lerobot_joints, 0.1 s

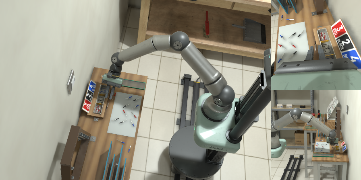R joints 29 52 30 84 26 52 -108, 654 48 59, 10 68 -73, 99 -14 0, 15. Torso joints 505. Camera 445 942 1659, 4 -52 -86, -98 -17 6
{"j1.pos": 28.6, "j2.pos": 51.7, "j3.pos": 29.6, "j4.pos": 83.7, "j5.pos": 26.2, "j6.pos": 52.4, "j7.pos": -107.8, "grip.pos": 14, "t1.pos": 505.5}

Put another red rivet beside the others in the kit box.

{"j1.pos": 32.4, "j2.pos": 50.5, "j3.pos": 29.8, "j4.pos": 89.0, "j5.pos": 27.4, "j6.pos": 48.9, "j7.pos": -110.1, "grip.pos": 14, "t1.pos": 505.4}
